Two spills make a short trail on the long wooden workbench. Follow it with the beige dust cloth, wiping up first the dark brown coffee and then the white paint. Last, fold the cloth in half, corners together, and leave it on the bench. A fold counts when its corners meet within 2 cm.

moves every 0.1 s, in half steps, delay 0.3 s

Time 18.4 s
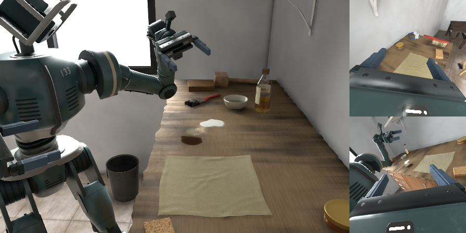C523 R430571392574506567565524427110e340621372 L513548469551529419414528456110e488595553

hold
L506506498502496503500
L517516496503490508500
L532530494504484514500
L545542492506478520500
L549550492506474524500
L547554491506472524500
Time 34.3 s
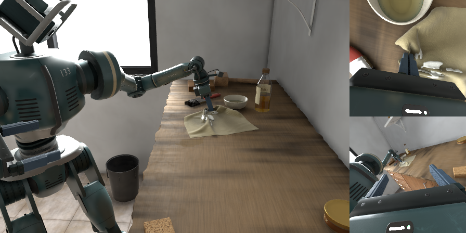C523 R430571392574506567565524427110e340622372 L538625557531595499498500400002e453600570

hold
hold
hold
hold
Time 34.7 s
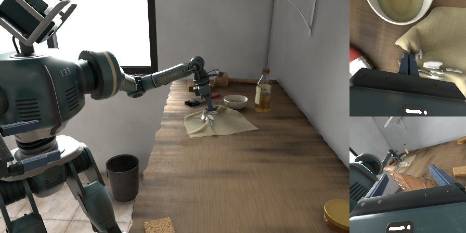C523 R430571392574506567565524427110e340622372 L538625557531595499498500400002e453600570

hold
hold
hold
hold
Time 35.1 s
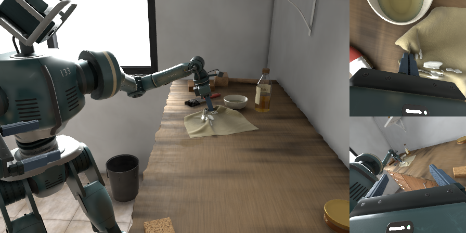C523 R430571392574506567565524427110e340622372 L538625557531595499498500400002e453600570

hold
hold
hold
hold
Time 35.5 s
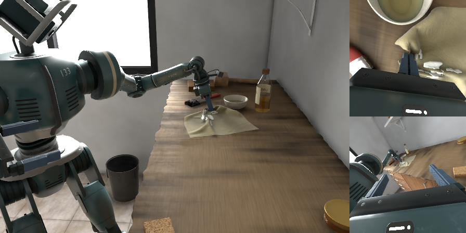C523 R430571392574506567565524427110e340622372 L538625557531595499498500400002e453600570

hold
hold
hold
hold
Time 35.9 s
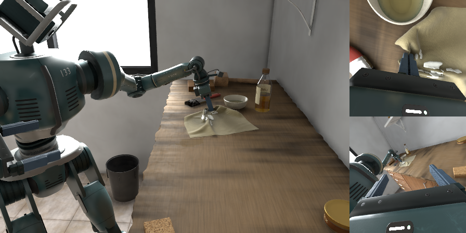C523 R430571392574506567565524427110e340622372 L538625557531595499498500400002e453600570

hold
hold
hold
hold
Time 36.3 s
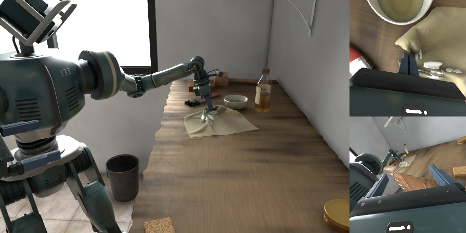C523 R430571392574506567565524427110e340622372 L538625557531595499498500400002e453600570

hold
hold
hold
hold
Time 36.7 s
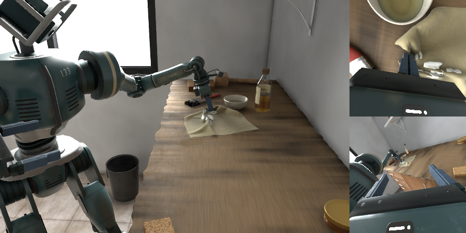C523 R430571392574506567565524427110e340622372 L538625557531595499498500400002e453600570

hold
hold
hold
hold
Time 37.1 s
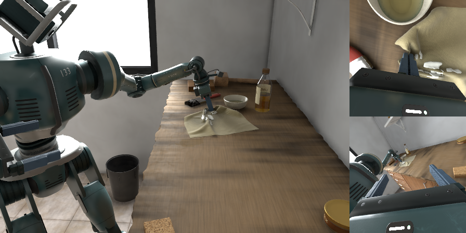C523 R430571392574506567565524427110e340622372 L538625557531595499498500400002e453600570

hold
hold
hold
hold
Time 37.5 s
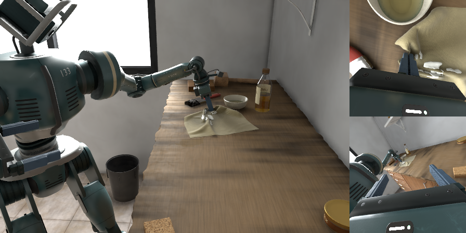C523 R430571392574506567565524427110e340622372 L538625557531595499498500400002e453600570

hold
hold
hold
hold
